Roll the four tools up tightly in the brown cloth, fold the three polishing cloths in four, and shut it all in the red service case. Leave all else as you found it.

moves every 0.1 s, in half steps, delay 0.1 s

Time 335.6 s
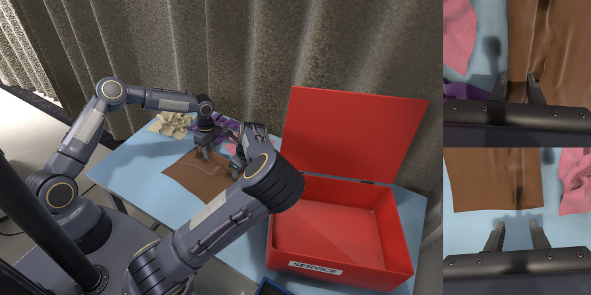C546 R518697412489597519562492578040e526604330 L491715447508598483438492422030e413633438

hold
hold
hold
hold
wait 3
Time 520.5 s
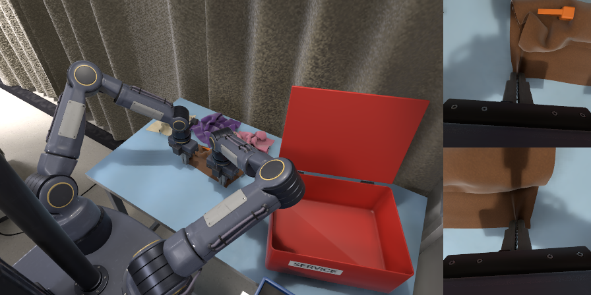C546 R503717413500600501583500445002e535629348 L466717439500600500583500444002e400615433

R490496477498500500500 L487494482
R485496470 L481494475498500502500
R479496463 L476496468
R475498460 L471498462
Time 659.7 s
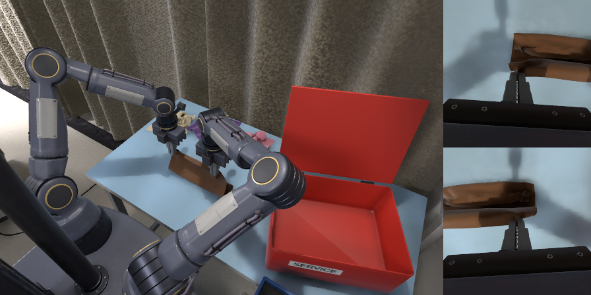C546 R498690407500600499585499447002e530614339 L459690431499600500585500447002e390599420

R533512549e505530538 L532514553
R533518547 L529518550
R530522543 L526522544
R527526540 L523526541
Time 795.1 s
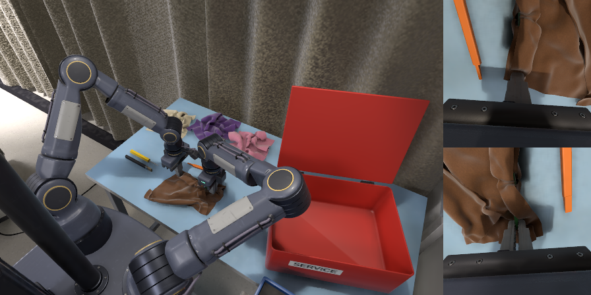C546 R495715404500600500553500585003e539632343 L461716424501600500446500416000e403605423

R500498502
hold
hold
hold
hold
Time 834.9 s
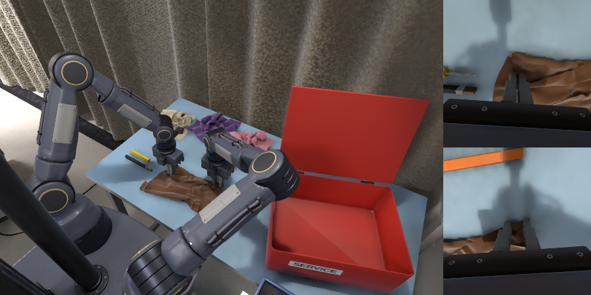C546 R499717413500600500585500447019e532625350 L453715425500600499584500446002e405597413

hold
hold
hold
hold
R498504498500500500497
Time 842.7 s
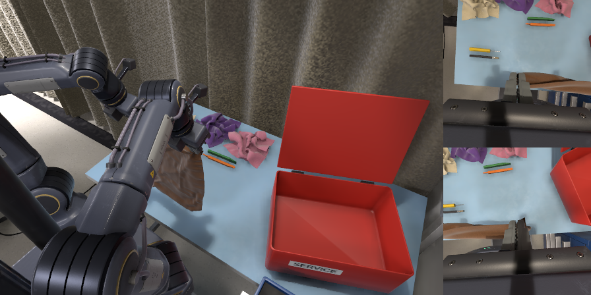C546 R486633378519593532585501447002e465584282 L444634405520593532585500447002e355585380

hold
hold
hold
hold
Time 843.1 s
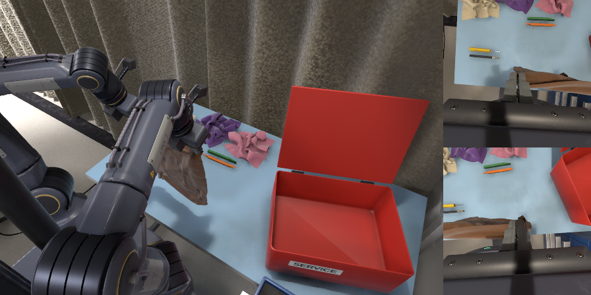C546 R486633378519593532585501447002e465584282 L444634405520593532585500447002e355585380

hold
hold
hold
hold
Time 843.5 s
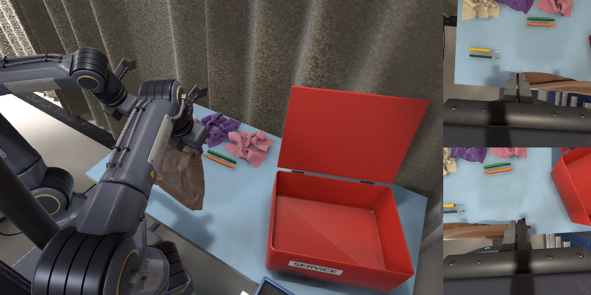C546 R486633378519593532585501447002e465584282 L444634405520593532585500447002e355585380

hold
hold
hold
hold
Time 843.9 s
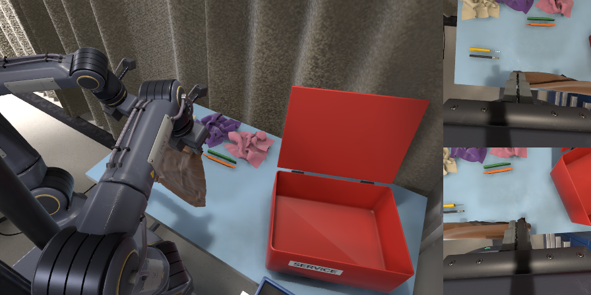C546 R486633378519593532585501447002e465584282 L444634405520593532585500447002e355585380

hold
hold
hold
hold
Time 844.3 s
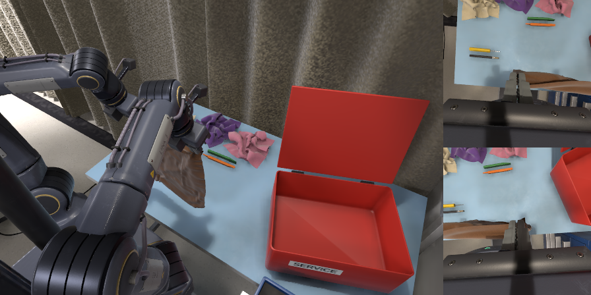C546 R486633378519593532585501447002e465584282 L444634405520593532585500447002e355585380

hold
hold
hold
hold
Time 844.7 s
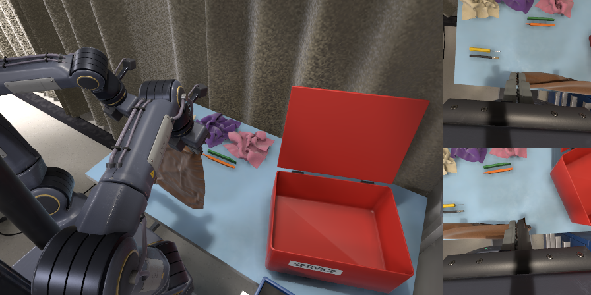C546 R486633378519593532585501447002e465584282 L444634405520593532585500447002e355585380

hold
hold
hold
hold
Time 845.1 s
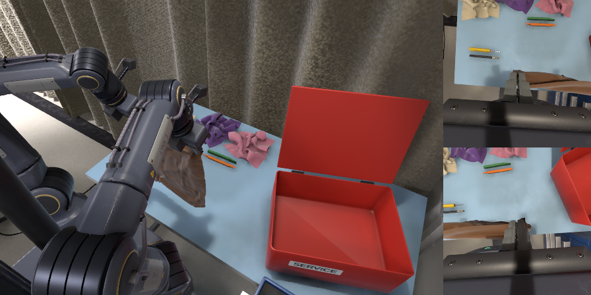C546 R486633378519593532585501447002e465584282 L444634405520593532585500447002e355585380

hold
B494500500
B481500500
R497498494502500498500 B464500500
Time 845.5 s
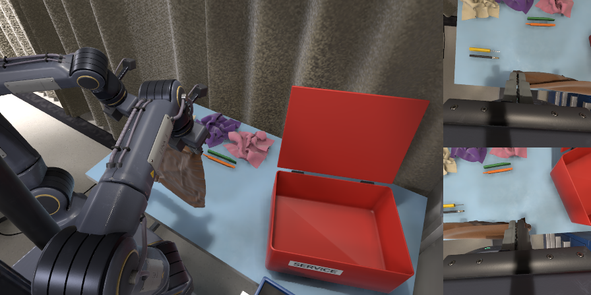C546 R486634378519593531585501447002e463584280 L444634404520593531585500447002e353585377

B452500499
B449500499
B454500499
B466500500
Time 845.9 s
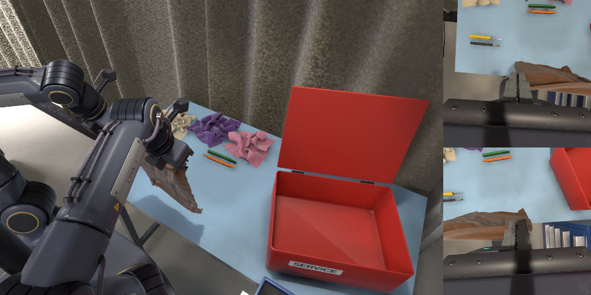C546 R475633360520592533585500447002e452584263 L433633387521592532585500447002e343585361

B483500500
hold
R505502507
L500500502
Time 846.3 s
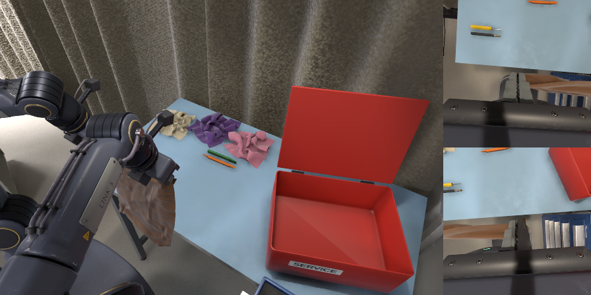C546 R472634355520592532585500447002e450584259 L430634382520593532585500447002e340585357

hold
hold
hold
hold
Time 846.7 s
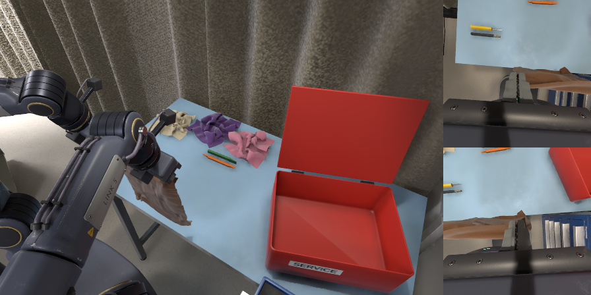C546 R472633355520592532585500447002e450584259 L430634382520593532585500447002e340585357

hold
hold
R500510498 L500510498
R500522498 L500522498
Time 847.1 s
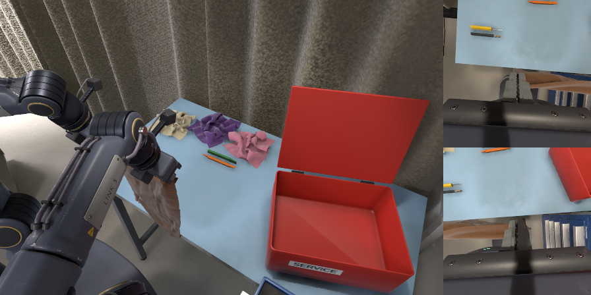C546 R472634356520593532585500447002e450584259 L430634382520593532585500447002e340585357

R500538498 L500538500
R500550498 L500548500
R500556500 L500556498
R500556498 L498556498
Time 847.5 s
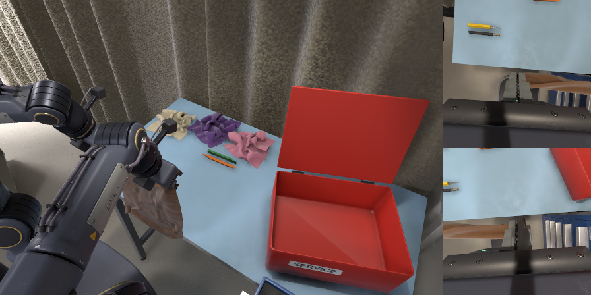C546 R472642355520593532585500447002e450584259 L430642382520593532585500447002e340585357

R500546498 L498546498
R498530498 L500530498
R498514498 L500514500
R500504498 L500504500
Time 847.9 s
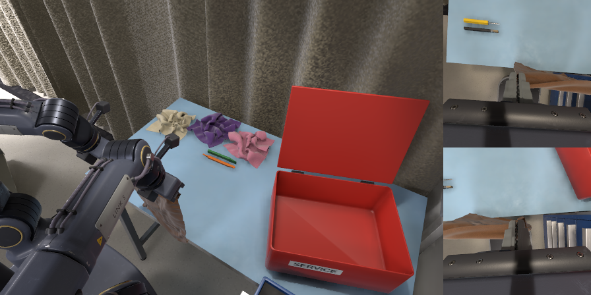C546 R472651355520593532585500447002e450584260 L430651382520593532585500447002e341585358

hold
hold
hold
hold
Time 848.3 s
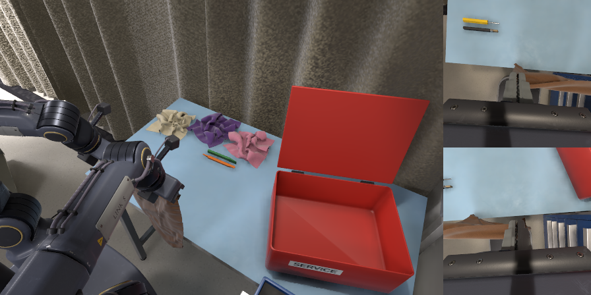C546 R472651355520593532585500447002e450584260 L430651382520593532585500447002e341585358

B504500500
B517500500
B533500500
B546500500
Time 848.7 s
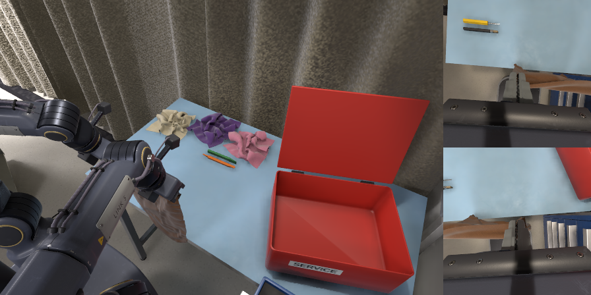C546 R473650358520592533585500447002e454584265 L431650384521592532585500447002e344585363

L503502508498500502500 B550500499
R500500502498500500500 B545500499
R497498496 L497498496 B531500500
B514500500
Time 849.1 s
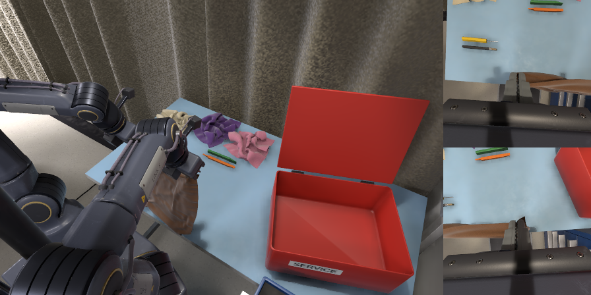C546 R485651375520593531585500447002e464584280 L443651402520593531585500447002e354585378

hold
hold
hold
hold
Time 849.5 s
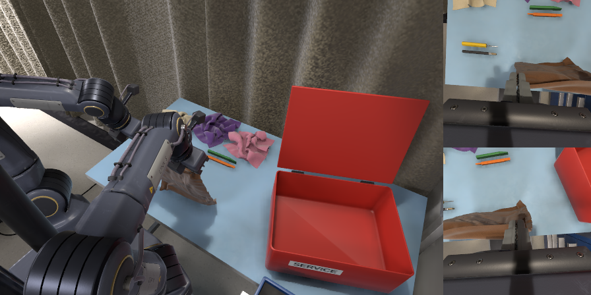C546 R485651376520593532585500447002e464584281 L443651402520593532584500446002e355585378

hold
hold
hold
hold
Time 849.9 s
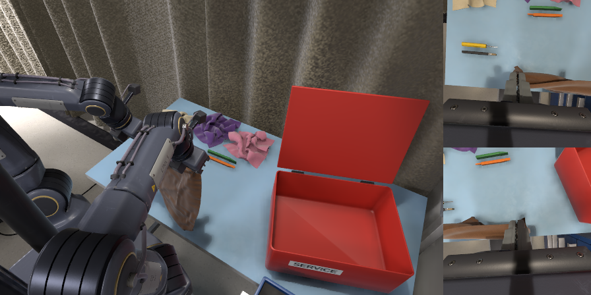C546 R485651376520593532585500447002e464584281 L443651403520593531584500447002e355585379

hold
hold
hold
hold
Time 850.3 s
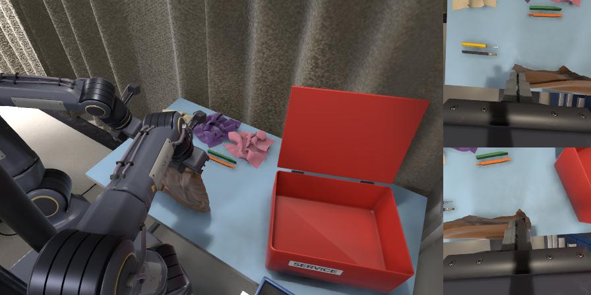C546 R485651376520593532585500447002e464584281 L443651403520593531584500447002e355585379

hold
hold
hold
hold
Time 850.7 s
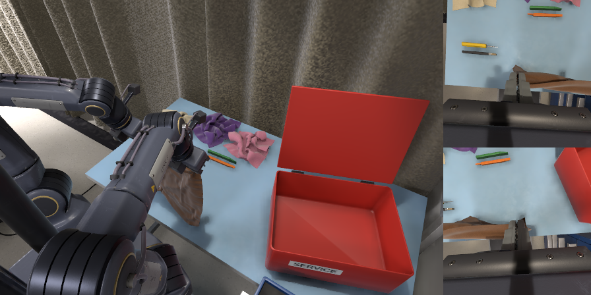C546 R485651376520593532585500447002e464584281 L443651403520593531584500447002e355585379

hold
hold
hold
hold
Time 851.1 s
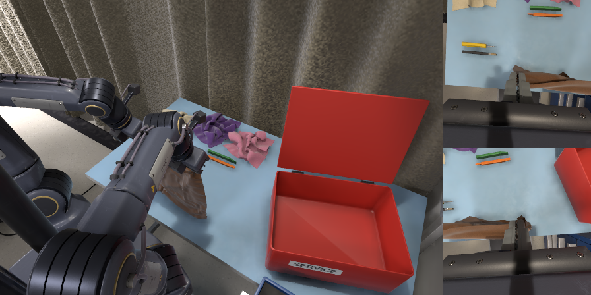C546 R485651376520593532585500447002e464584281 L443651403520593531584500447002e355585379

hold
hold
B497500500
B486500500
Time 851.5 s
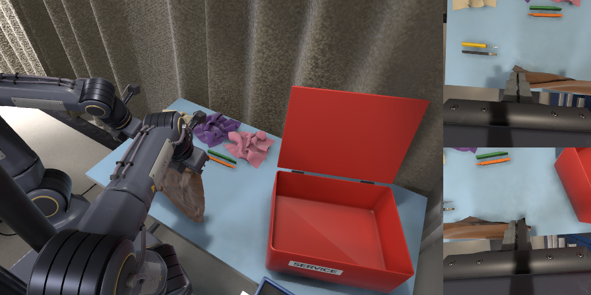C546 R485651376520593532585500447002e464584281 L443651403520593531584500447002e355585379

B469500500
B454500501
B448500501
B449500500
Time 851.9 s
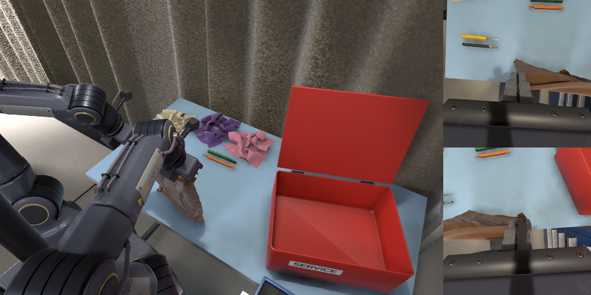C546 R478651365520593532585500447002e455584267 L436651391520593532585500447002e345585365

B456500500
B470500500
hold
hold
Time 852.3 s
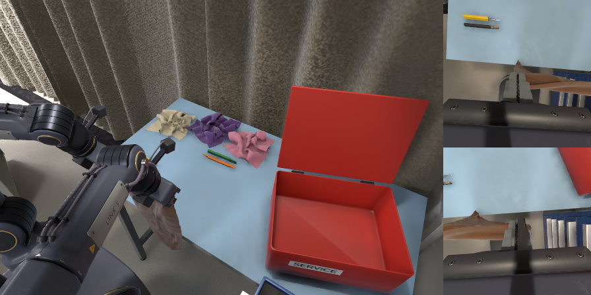C546 R469651351520593532585500447002e448584256 L427651377520593532585500447002e339585354

hold
hold
hold
hold
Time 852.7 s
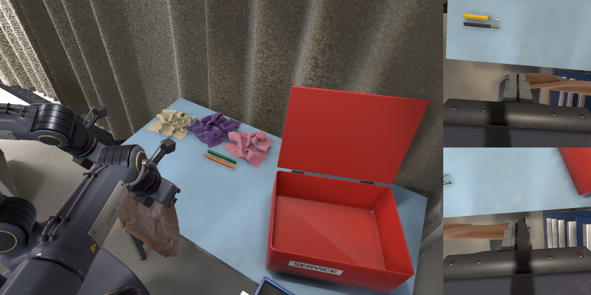C546 R470651352520593532585500447002e449584257 L428651379520593531585500447002e339585354

hold
hold
hold
hold
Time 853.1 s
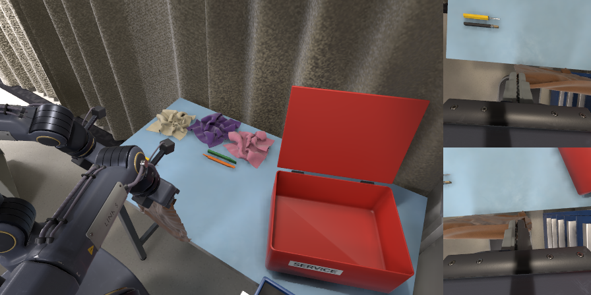C546 R470651352520593532585500447002e449584257 L427651379520593531585500447002e339585354

R500510498 L500510498
R500522498498500500500 L500522498498500500500
R500538500496500503500 L498538500496500503500
R500550500496500503500 L498550500496500503500
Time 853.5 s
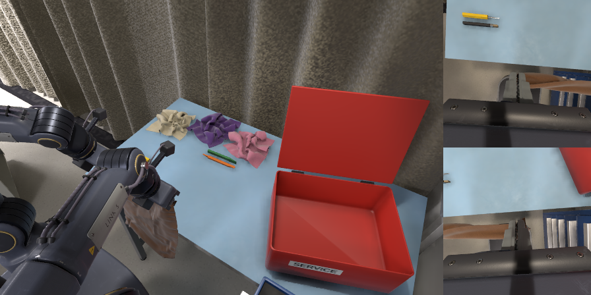C546 R470654352520593531585499447002e450583258 L428654378520593531585500447002e340584355

R500560498496500503500 L500560500496500503500
R500560498496500503500 L500560498496500503500
R500560500496500503500 L500560498496500503500
R500556500496500503500 L498556498496500503500
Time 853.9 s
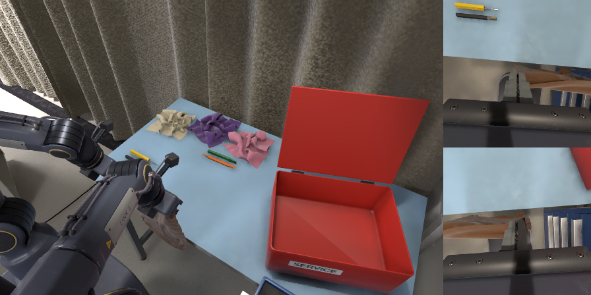C546 R470666352518594528585500447002e458582263 L428666379518594528585500447002e345583357

R500546498496500503500 L498546498496500503500
R500530498 L500530500
R498514500e522502512 L500516498
L498504498
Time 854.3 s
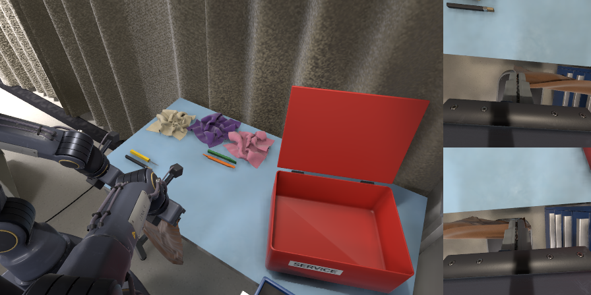C546 R470675352516595526585500447002e466582268 L428675379516595526585500447002e349583359

hold
hold
R500500498
hold
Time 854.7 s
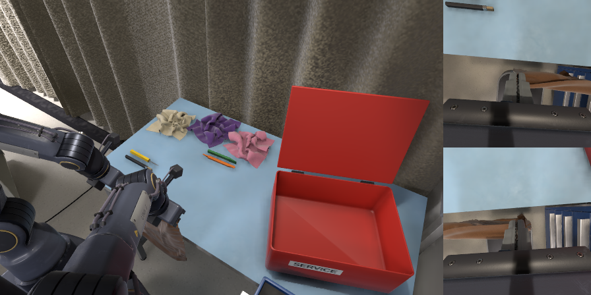C546 R470675352516595526585500447002e466582268 L427675379516595526585500447002e349583359

B506500500
B519500500
B536500500
B549500500
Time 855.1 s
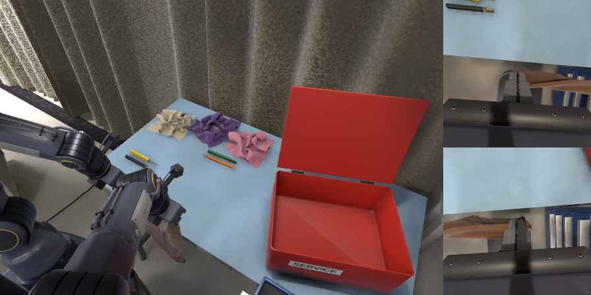C546 R472674355517595527585500447002e470582274 L429674382517595527585500447002e353583365

B552500500
B549500500
B537500500
B521500500
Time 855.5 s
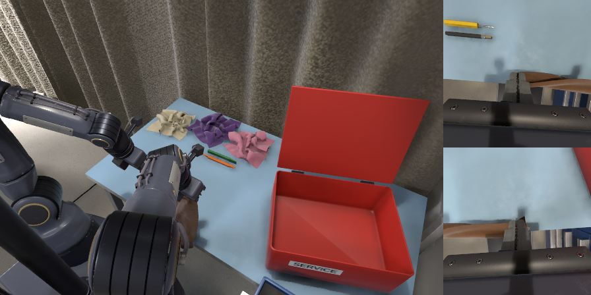C546 R483675372516595526585500447002e479582287 L440675399516595526585500447002e361583378

hold
hold
hold
hold
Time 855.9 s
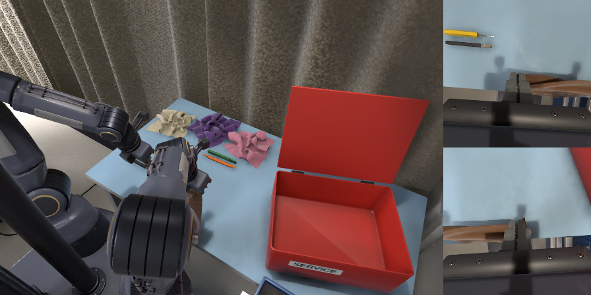C546 R485675376517595526585500447002e481582292 L443674402516595527585500447002e364583382

hold
hold
hold
hold
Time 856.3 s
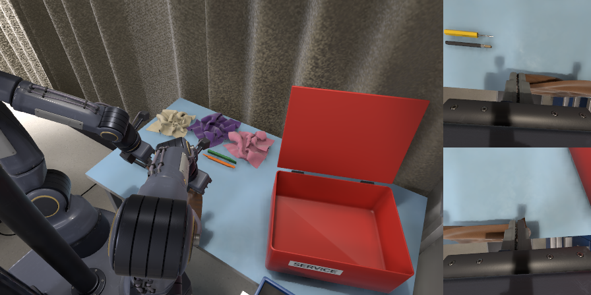C546 R485675376516595526585500447002e481582292 L443675402516595526585500447002e364583382

hold
R502504502498500500500e563514509 L503504504
R508508511e624532525 L506510511498500500500
R517518526498500502500 L516520524496500503500
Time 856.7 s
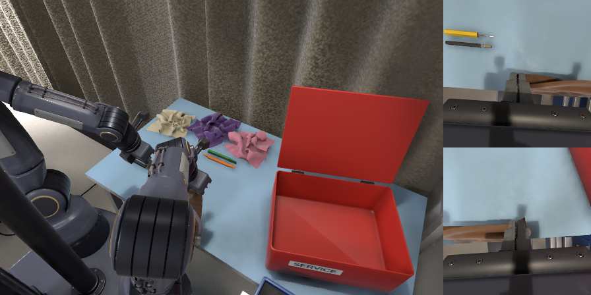C546 R485675376516595525585500447002e494585294 L443675403516595526585500447002e365583383

R522524533496500503500 L522526533495500505500
R523530539494500503500 L523530539494500503500
R523532539494500503500 L523530541496500503500
R523532539496502503500 L523532539496500503500
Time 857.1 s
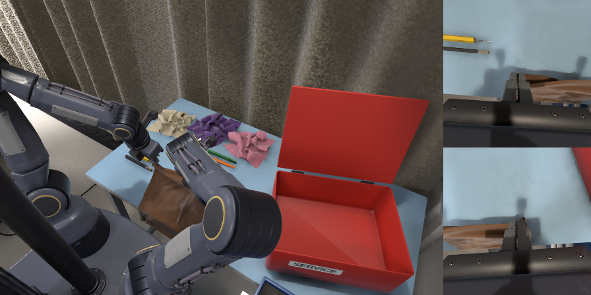C546 R490681383514597522585500447002e514594307 L448681410514596522585500447002e375583389

R523532539496502503500 L523532539494500503500
R523532539494500503500 L523532539494500503500
R523532539494500503500 L525532538494500503500
R523532539494500503500 L525532538494500503500
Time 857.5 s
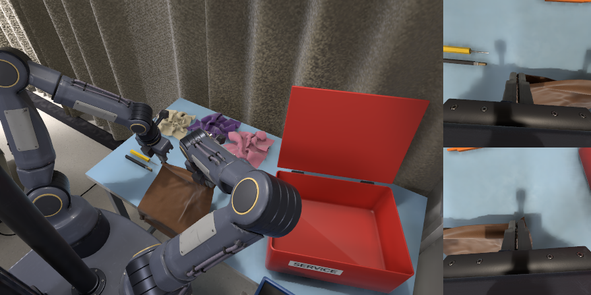C546 R495688392511598518585500447002e523601318 L453688418511598519585500447002e385585396

R523532539494500503500 L523532539494500503500
R525532538494500503500 L523534539494500503500
R525532538494500503500 L523534539494500503500
R523534537492500503500e526544544 L523532537494500503500
